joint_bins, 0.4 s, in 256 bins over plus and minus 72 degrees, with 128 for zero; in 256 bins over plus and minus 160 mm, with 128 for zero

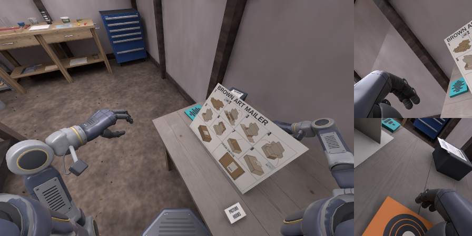R joints 71 64 -72 43 99 -67 -66, 517 -508 17, 1 13 -99, 89 45 7, 96, tips 15 -19 119, 21 112 120, 4 113 121, -13 114 118, -28 111 98. L joints 73 19 -40 135 70 -86 -24, 401 190 254, 47 -33 -82, -67 47 -57, 34, tips 14 -22 124, 23 -71 126, 7 -71 126, -10 -40 66, -22 -39 60. Torso joints 565. Base. Head 0 48. Camera 112 -1 624, 67 0 -75, 0 -100 0

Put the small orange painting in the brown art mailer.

128 128 128 127 128 129 127 255 128 128 128 128 123 130 128 124 129 128 123 130 128 128 128 128 128 128 128 128 128 128 88 128 128 128 128 128 128 128 128 128 128 128 128 128 128 128 128 128 128 128 128 128
